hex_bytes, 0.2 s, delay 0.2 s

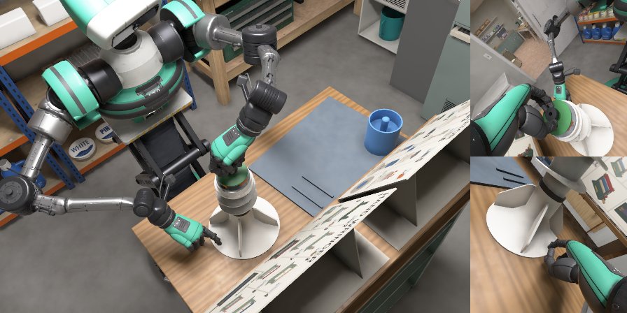R -243 1083 530, 3 100 -1, 93 -3 -37, 0, tips 33 78 94, 29 109 121, 5 41 64, -10 38 59, -22 38 55. L -108 791 582, 1 100 0, 93 -1 37, 23, tips 16 -27 124, 24 -65 125, 6 -65 125, -10 -43 56, -22 -41 51. Base. Camera 1964, -10 79 61, 99 12 0

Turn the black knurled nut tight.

800800800800800800FFF8008008008008008008008008008008008008008008008007F6801807815863B2780581D8058037E98058007E9801800800800800800800800800800
